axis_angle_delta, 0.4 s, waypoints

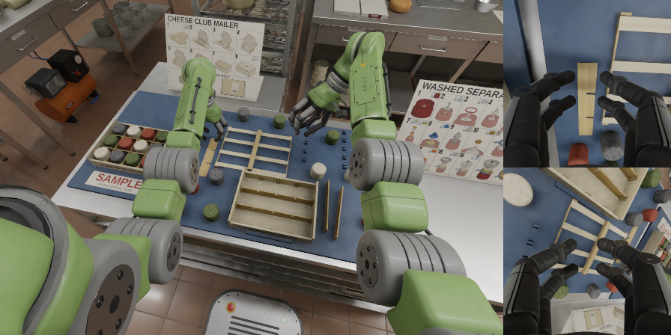R 623 -28 184, -26 43 -87, -43 75 50, 24, tips 18 -20 147, 18 20 146, -18 20 147, -18 -20 146. L 639 279 64, 0 0 -100, 2 -100 0, 29, tips 18 23 147, 18 -23 146, -18 -23 147, -18 23 146. Base. Head 12 56. Camera 105 15 707, 54 12 -83, 21 -98 0

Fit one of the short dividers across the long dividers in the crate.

right position: 0.0 0.0 0.0; gripper: 2.4; thumb: 0.0 0.0 -0.1; index: 0.0 0.0 0.0; middle: 0.0 0.0 0.0; ring: 0.0 0.0 0.0
left position: 0.0 0.1 -3.6; rotation: 0.25 -0.97 0.06 0.2; gripper: 2.8; thumb: 0.0 -0.1 0.0; index: 0.0 0.1 0.0; middle: 0.0 0.1 0.0; ring: 0.0 -0.1 0.0
base: 0.0 0.0 0.0
head: 0.1 0.0
